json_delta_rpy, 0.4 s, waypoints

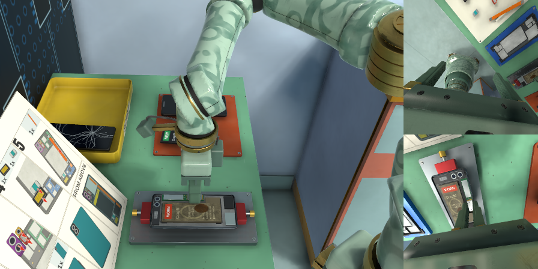R 366 -383 39, 4 6 -100, -57 -82 -7, 11. L 410 -36 180, 0 0 -100, 0 -100 0, 110. Base. Camera 648 -7 612, -45 -58 -67, -81 58 4

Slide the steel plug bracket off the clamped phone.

{"right": {"position": {"x": 10.5, "y": 14.6, "z": -2.0}, "rotation": {"roll": 3.1, "pitch": -2.0, "yaw": 0.0}, "grip": 0.06}, "left": {"position": {"x": 0.6, "y": -0.4, "z": 0.3}}, "base": {"forward": -0.4, "left": -0.5, "turn_left": -0.2}}
